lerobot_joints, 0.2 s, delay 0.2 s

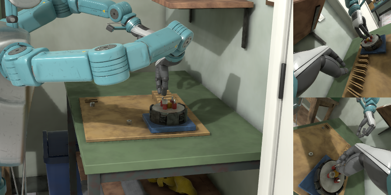R joints 125 62 -98 90 126 -73 -51, 555 -283 126, 0 0 -100, 24 97 0, 7, tips 15 34 124, 24 53 125, 6 59 126. L joints 132 17 -106 83 -74 33 -170, 625 -67 175, 14 -21 -97, -53 81 -26, 1, tips 16 -35 124, 16 -59 125, 7 -43 74. Torso joints 139. Base. Camera -154 -1614 561, 42 86 -29, 90 -44 1
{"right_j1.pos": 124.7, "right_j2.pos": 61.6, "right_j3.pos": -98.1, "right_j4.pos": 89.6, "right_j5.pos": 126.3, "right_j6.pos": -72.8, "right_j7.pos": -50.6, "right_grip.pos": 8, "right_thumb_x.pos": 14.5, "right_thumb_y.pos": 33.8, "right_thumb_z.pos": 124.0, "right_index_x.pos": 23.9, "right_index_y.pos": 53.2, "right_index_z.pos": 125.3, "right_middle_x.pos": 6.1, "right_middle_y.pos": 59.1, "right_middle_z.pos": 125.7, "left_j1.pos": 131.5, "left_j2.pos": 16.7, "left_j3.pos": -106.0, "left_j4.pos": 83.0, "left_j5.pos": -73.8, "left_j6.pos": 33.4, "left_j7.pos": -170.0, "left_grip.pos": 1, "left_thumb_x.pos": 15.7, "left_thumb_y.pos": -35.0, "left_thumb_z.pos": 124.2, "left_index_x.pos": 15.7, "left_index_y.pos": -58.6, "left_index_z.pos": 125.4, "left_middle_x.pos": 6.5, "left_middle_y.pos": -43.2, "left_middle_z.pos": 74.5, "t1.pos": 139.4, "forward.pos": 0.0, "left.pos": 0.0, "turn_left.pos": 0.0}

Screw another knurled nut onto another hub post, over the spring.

{"right_j1.pos": 125.0, "right_j2.pos": 61.6, "right_j3.pos": -99.0, "right_j4.pos": 90.1, "right_j5.pos": 126.4, "right_j6.pos": -72.1, "right_j7.pos": -50.6, "right_grip.pos": 0, "right_thumb_x.pos": 13.4, "right_thumb_y.pos": 41.2, "right_thumb_z.pos": 121.9, "right_index_x.pos": 23.3, "right_index_y.pos": 51.1, "right_index_z.pos": 124.6, "right_middle_x.pos": 5.9, "right_middle_y.pos": 52.7, "right_middle_z.pos": 123.2, "left_j1.pos": 131.6, "left_j2.pos": 16.7, "left_j3.pos": -106.0, "left_j4.pos": 83.0, "left_j5.pos": -73.8, "left_j6.pos": 33.4, "left_j7.pos": -170.0, "left_grip.pos": 1, "left_thumb_x.pos": 15.6, "left_thumb_y.pos": -34.4, "left_thumb_z.pos": 124.3, "left_index_x.pos": 15.6, "left_index_y.pos": -58.7, "left_index_z.pos": 125.4, "left_middle_x.pos": 6.8, "left_middle_y.pos": -43.3, "left_middle_z.pos": 74.0, "t1.pos": 139.2, "forward.pos": -0.2, "left.pos": 0.0, "turn_left.pos": 0.0}
